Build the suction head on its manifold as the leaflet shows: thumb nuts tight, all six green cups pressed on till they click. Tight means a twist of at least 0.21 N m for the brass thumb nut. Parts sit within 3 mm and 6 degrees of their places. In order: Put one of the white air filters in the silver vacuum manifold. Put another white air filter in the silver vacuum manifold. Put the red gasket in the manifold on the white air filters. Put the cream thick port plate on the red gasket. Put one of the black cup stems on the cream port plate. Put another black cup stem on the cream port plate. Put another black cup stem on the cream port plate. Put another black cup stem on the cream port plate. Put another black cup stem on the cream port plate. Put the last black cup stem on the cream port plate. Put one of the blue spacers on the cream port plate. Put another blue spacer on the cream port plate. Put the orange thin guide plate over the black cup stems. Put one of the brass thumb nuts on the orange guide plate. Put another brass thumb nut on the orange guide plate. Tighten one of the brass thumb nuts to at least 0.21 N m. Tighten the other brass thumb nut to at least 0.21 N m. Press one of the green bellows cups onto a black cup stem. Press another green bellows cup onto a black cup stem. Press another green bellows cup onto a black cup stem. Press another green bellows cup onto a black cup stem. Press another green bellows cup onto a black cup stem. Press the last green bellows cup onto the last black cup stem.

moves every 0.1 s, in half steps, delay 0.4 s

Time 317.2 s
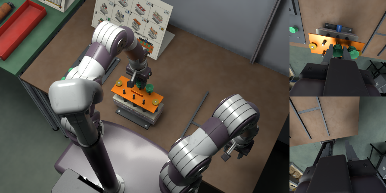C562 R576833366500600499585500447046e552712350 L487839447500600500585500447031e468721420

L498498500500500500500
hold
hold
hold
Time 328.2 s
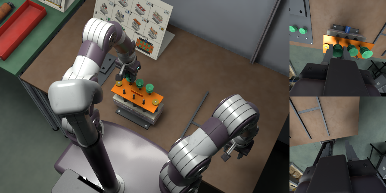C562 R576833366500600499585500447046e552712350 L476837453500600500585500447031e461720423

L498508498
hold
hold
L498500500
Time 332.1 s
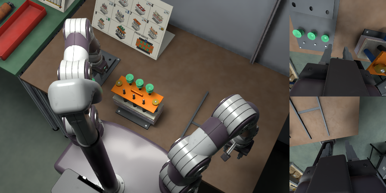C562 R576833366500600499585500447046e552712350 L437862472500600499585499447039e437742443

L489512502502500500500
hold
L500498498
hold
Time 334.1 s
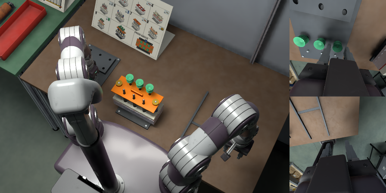C562 R576833366500600499585500447046e552712350 L426881477500600500585500447045e429761449

hold
hold
L498498498500500500460
L498498498500500500460
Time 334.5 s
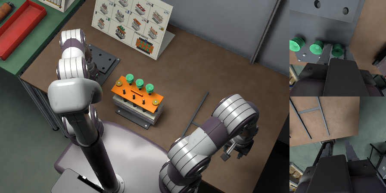C562 R576833366500600499585500447046e552712350 L426885477500600500585500447045e429764449

L500498498500500500469
hold
hold
hold
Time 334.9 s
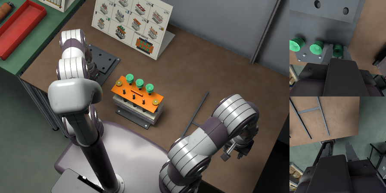C562 R576833366500600499585500447046e552712350 L426885477500600500585500447031e429764449

L500488498
L500474498
L508452492
L523430481
L540418470
L552416460
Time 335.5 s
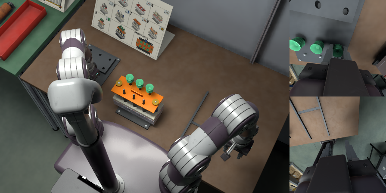C562 R576833366500600499585500447046e552712350 L426884477500600500585500447031e429764449

L559418456
L561418456
L561418456
L559420456
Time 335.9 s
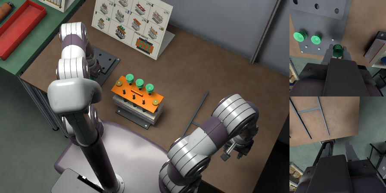C562 R576833366500600499585499447046e552712350 L432869473500600501585501447031e433750446

L559420456
L559420456
L561422454
L564424453
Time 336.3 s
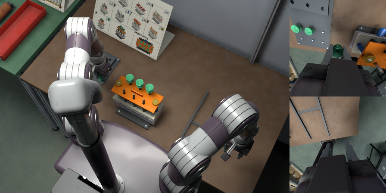C562 R576833366500600499585500447046e552712350 L445852464499600501585501447031e442733437

L568432452
L573446447
L579472442
L581504440
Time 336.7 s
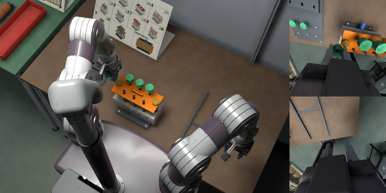C562 R576833366500600499585500447046e552712350 L458836455500600501585501447031e449719425

L581524440
L578530444
L566528451
L550524462500500498500
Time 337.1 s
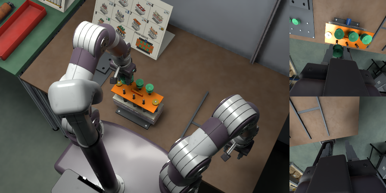C562 R576833366500600499585500447046e552712350 L474827443499600501585501447031e456710412

L530516476
L513506489
hold
hold
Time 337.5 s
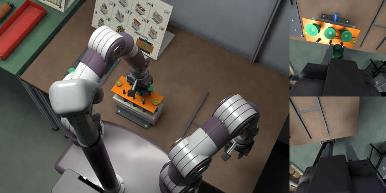C562 R576833366500600499585500447046e552712350 L490834432499600501585501447031e469715409

hold
hold
hold
hold
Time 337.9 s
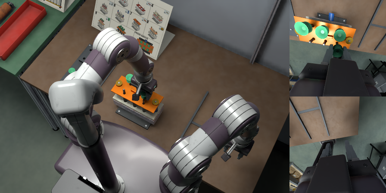C562 R576833366500600499585500447046e552712350 L492835431500600500585500447031e470715409

L496500499
hold
hold
hold
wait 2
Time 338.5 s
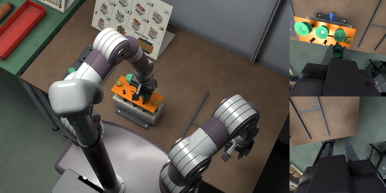C562 R576833366500600499585500447046e552712350 L492835431500600500585500447031e470715409

hold
L497498497
L494500492
L492500488
L492502488
L494504492498500500500
L495508497
L497510497
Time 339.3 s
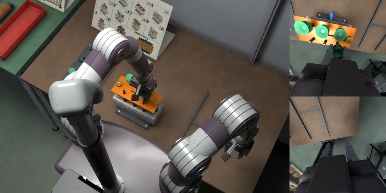C562 R576833366500600499585500447046e552712350 L491835430500600501585500447031e470715409

L498510498
L498510500
L498510500
L498510498
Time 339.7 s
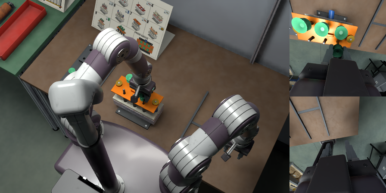C562 R576833366500600499585500447046e552712350 L490837429500600500585500447031e470716409

L498508498
hold
hold
L498498500500500500500
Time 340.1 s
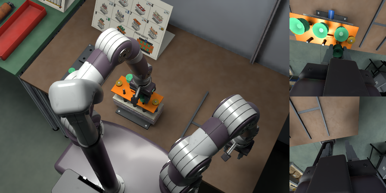C562 R576833366500600499585500447046e552712350 L490839429500600500585500447031e471718410

hold
hold
hold
L498498498500500500514
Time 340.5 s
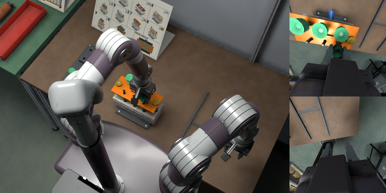C562 R576833366500600499585500447046e552712350 L490840429500600500585500447031e472718411

L498498498500500500508
hold
hold
hold
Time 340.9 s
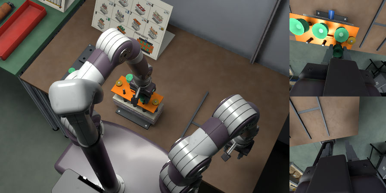C562 R576833366500600499585500447046e552712350 L490840429500600500585500447036e472718411

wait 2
L497494497
L497484497
L498470498
L498460498
L481460512
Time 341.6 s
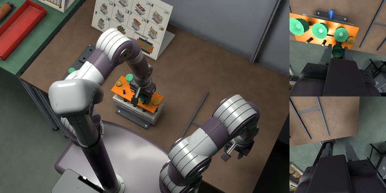C562 R576833366500600499585500447046e552712350 L490839429500600500585500447039e472718411

L452470532
L427490549
L415512559500500500500
L410526562
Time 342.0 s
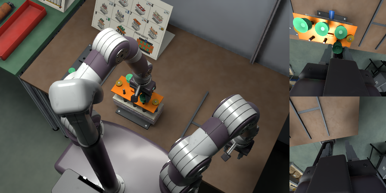C562 R576833366500600499585500447046e552712350 L490834429500600500585500447039e469714408

L410532562
L410536562
L412538562
L413542560
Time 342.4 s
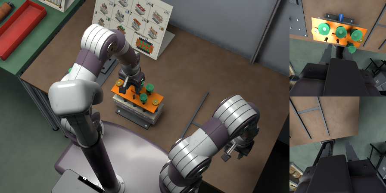C562 R576833365500600499585500447046e552712350 L478831438501600500585499447039e461713412

L414546556
L416552555
L420558554
L423562552
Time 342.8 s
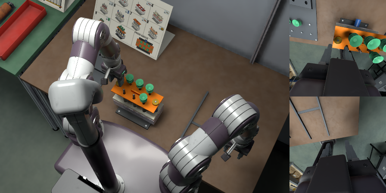C562 R576833366500600499585500447046e552712350 L459839452501600499585499447039e451719424

L423566550
L425566551
L425566551
L427564549
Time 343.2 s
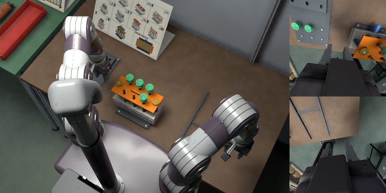C562 R576833366500600499585500447046e552712350 L442850464500600499585499447039e441730436

L430562548
L440552538
L455538527502500500500
L474522517
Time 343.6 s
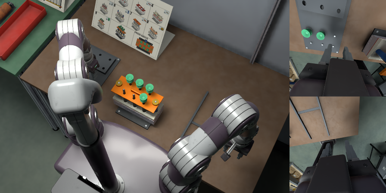C562 R576833366500600499585500447046e552712350 L426864475500600499585499447039e430745444

hold
L498500498
hold
hold
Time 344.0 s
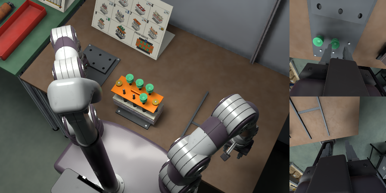C562 R575833366500600499585500447046e552712350 L413876485501600499585499447039e421760449

hold
hold
hold
hold
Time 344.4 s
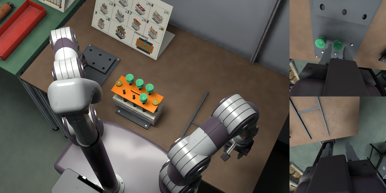C562 R576833366500600499585500447046e552712350 L413876485500600500585500447039e421761449

L502498498
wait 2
L501498496500500500506
L500506498
L500514498
L500526498
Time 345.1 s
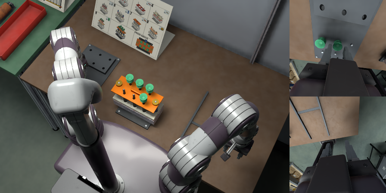C562 R576833366500600499585500447046e552712350 L413876485500600500585500447039e421761449

L500534498
L500530498
L500520498
hold
